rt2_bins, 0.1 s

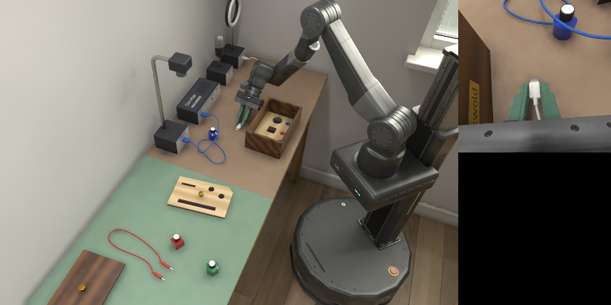R 416 -420 23, 56 38 -73, 55 -83 -1, 15. Base. Camera 922 652 1133, -26 -62 -74, -92 39 0

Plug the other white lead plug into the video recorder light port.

0 127 128 127 128 128 128 223 128 128 128
